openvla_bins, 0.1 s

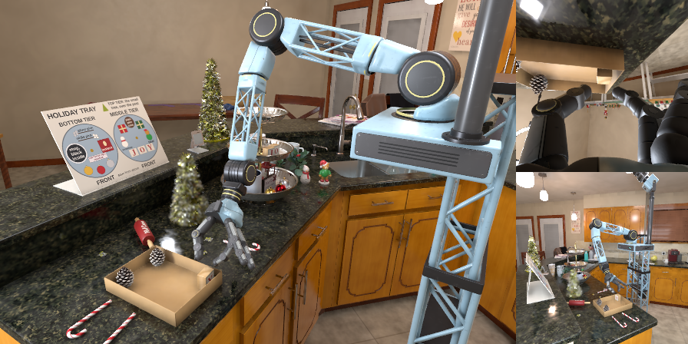R -143 245 1022, -31 88 -36, 91 16 -39, 37, tips 0 -31 176, 30 125 157, 0 29 178, -30 122 159. Base. Camera 681, 1 -94 -35

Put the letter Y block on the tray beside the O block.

126 135 126 128 126 127 62 128 128 128 128 128 128 128 128 128 128 128 128 128 128 128
